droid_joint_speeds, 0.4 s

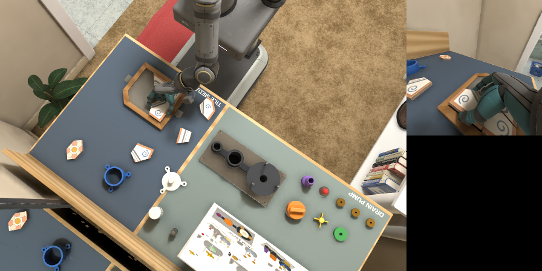R joints -21 22 10 127 95 -50 12, 481 78 28, 61 11 -78, 19 -98 0, 34, tips 13 7 104, 12 70 105, 5 38 52. Torso joints 513. Base. Camera 644 366 1075, -16 -12 -98, -58 82 0

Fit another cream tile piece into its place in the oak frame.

[0.00, 0.02, 0.00, 0.00, -0.02, 0.00, 0.02, 0.76, 0.000, 0.000, 0.000, 0.000, 0.000, 0.000, 0.000, 0.000, 0.000, 0.000, 0.000, 0.000, 0.000]
